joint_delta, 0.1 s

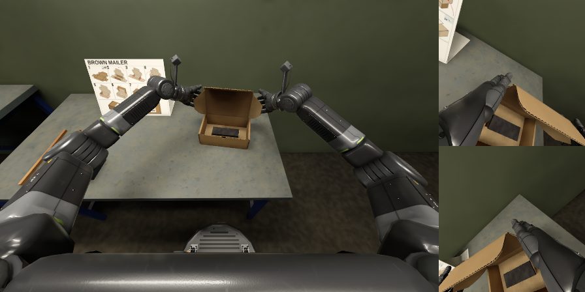R joints 57 40 -53 93 53 -54 115, 620 -125 212, 31 85 -42, 71 -50 -50, 30, tips 56 103 75, 27 144 97, 5 153 101, -18 144 99, -40 122 87. L joints 66 29 -60 74 73 -49 89, 643 46 210, 5 -91 -42, -82 -28 50, 29, tips 56 -104 74, 27 -143 97, 5 -154 102, -18 -145 97, -40 -123 85. Torso joints 314. Base. Head 0 52. Camera 81 -1 617, 59 0 -81, 0 -100 0

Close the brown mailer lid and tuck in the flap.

R501498500500500500501499t500500500i500499501m500501500r500501498l501500499 L502498499501497497507499t500500500i500500500m500500500r500499499l500501501 B500500500 E499500
